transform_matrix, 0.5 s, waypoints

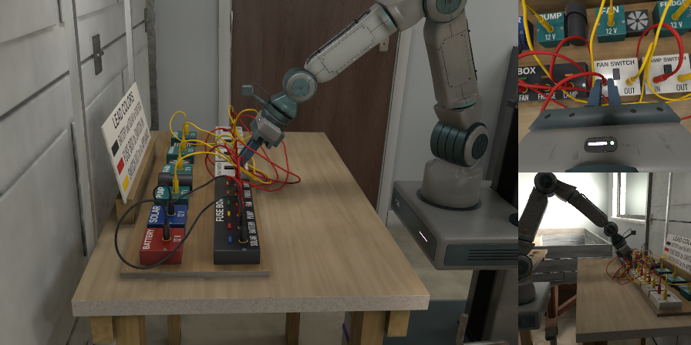R 618 76 849, 57 0 -82, 1 -100 0, 11. Base. Camera 672 1223 1266, -8 -93 -36, -100 7 3
matrix: 0.819 0.008 0.574 0.618 0.007 -1.000 0.003 0.076 0.574 0.001 -0.819 0.849; gripper: 0.011
base: 0.000 0.000 0.000

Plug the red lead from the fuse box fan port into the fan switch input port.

matrix: 0.822 0.009 0.569 0.618 0.008 -1.000 0.003 0.076 0.569 0.003 -0.822 0.836; gripper: 0.000
